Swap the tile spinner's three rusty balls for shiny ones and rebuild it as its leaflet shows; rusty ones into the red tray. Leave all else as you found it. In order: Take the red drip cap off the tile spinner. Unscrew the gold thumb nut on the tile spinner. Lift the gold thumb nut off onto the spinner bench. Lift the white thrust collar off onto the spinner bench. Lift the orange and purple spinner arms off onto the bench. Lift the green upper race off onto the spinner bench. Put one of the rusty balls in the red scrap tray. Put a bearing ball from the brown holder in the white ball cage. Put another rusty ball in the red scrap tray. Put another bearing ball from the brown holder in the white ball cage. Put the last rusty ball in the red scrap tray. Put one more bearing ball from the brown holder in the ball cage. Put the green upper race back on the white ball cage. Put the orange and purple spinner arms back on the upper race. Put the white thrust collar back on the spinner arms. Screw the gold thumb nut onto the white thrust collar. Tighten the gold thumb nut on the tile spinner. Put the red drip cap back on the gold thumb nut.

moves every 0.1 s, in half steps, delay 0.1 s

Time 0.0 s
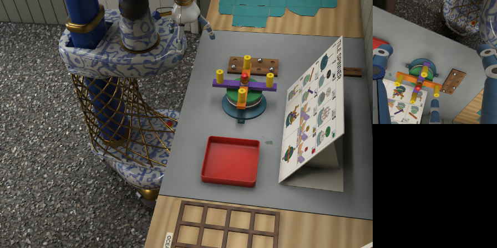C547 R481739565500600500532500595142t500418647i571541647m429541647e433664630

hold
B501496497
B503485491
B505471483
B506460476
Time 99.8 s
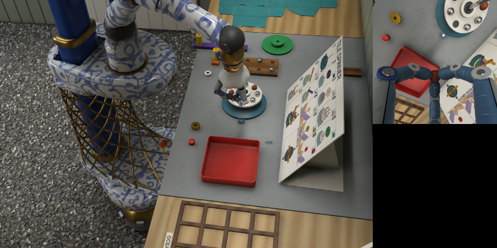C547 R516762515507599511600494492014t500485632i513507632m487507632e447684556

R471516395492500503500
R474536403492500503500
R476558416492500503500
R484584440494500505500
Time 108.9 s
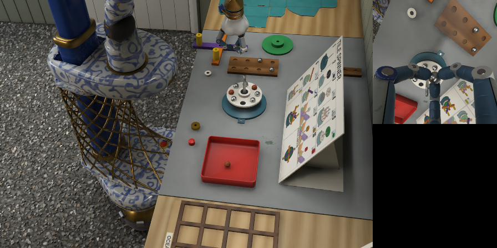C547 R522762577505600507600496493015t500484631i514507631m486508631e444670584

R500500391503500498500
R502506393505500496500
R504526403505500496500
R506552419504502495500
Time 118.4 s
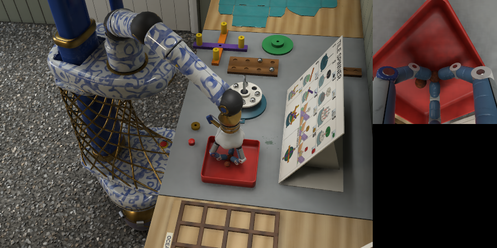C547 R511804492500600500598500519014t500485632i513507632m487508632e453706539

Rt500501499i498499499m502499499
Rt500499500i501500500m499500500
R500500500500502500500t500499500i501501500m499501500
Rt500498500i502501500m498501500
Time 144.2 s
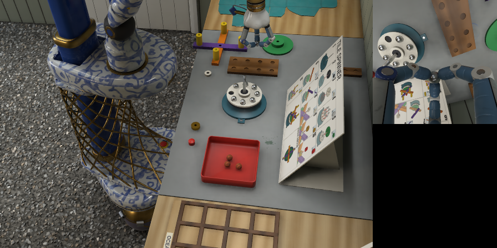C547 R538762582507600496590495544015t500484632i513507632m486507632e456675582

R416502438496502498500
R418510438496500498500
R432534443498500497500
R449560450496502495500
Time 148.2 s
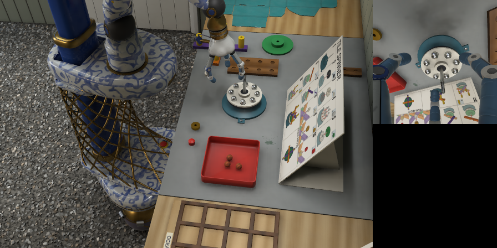C547 R513772561516598489590491543107t500439649i554531650m447531650e437667588

hold
hold
Rt500499500
R500496500t500505501i498499500m502499500
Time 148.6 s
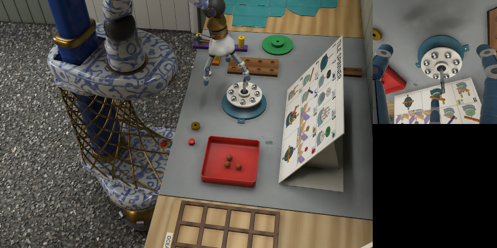C547 R513772561516598489590491543142t500418646i571541647m430541647e437667588

R498472504t500514501i493496500m507496500
R499450513501502502500t500512500i490494500m509494500
R518448539502500503500t500509499i491495499m509495499
R543460563504500505500t500505499i491495499m508495499
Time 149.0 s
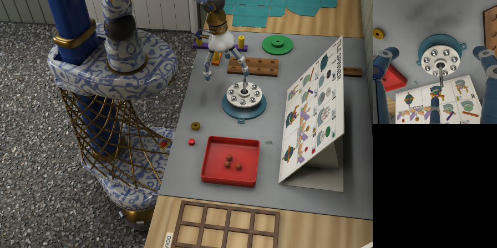C547 R513766562515598489590491542129t500430648i564537647m436537647e435666591

R559478578504500505500t500504500i491495500m509495500
R565492584504500505500t500505500i490494500m510494500
R568500584t500506500i490494500m510494500
R568502584504500502500t500507500i490494500m510494500
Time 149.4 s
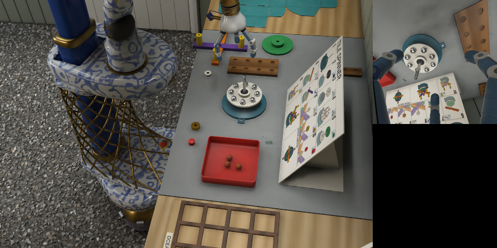C547 R524761579511599491590493542108t500436647i552530647m447531647e441668590

R566500585504498502500t500508500i491494500m509494500
R566500585502498503500t500508500i496497500m504497500e571532493
R566500585502500503500t500508500i496498500m504498500e574538501
R568500584504500502500t500508500i498499500e575540512
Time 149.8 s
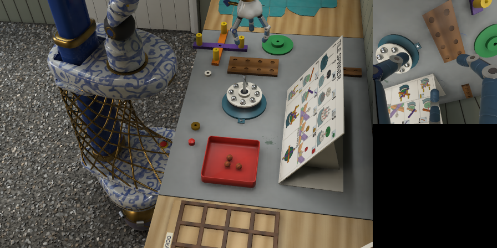C547 R538761598508599493590495542085t500445647i542524647m458524647e457674587

R568500584t500499500i495497500m505497500e575544522
R566502585503500500500t500503500i491495499m509495499
R566508585504500502500t500501500i499500500m501500500
R565520584504500502500t500507499i497498499m504498499
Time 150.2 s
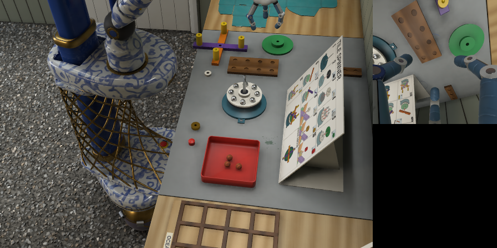C547 R553761617506600495591497542075t500450647i537521647m463521647e474684592

R557544572504498502500t500502499i505503500m496502500
R548566559504498502500t500501500m496502500
R534586540504500502500
R520598520504500502500
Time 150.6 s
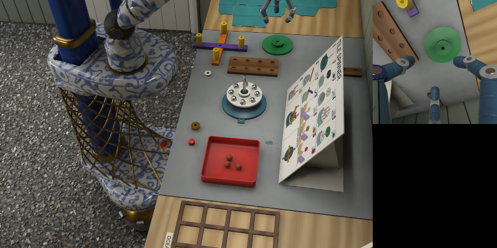C547 R565770633502600498591499542073t500454646i538522646m462522646e489700602

R507588507
R503568500503500500500
R500536497
R500512497
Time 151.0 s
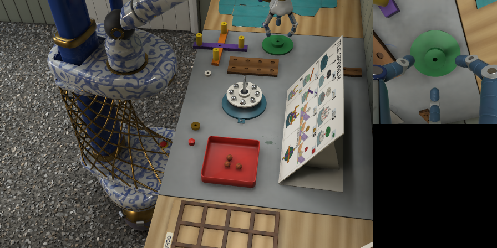C547 R567789636500600500591501542076t500454647i540523646m460523646e495709604

hold
hold
R498524501t500505500i496498500m504497500
R497550502
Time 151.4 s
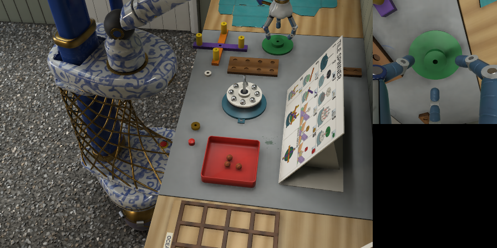C547 R568790636500600500591500542076t500454647i540523646m460523646e495709604

R500552503i496498500m504498500
R500540500t500503500i496498500m504498500
R499522498t500507499i492495499m508496499
Rt500502500i498499500m502499500
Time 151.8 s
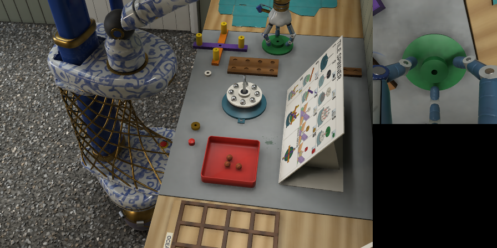C547 R567800636500600500591500542066t500459647i536521646m464520646e497713604

Rt500498500i501501500m498501500
hold
Rt500503500i498499500m502499500
hold
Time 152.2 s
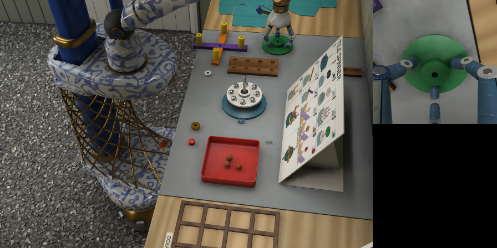C547 R567801636500600500591500542063t500460646i534520646m466520646e497713604

Rt500505500
Rt500505500i497498500m504498500
Rt500505500i497498500m504498500
Rt500505500i497498500m504498500
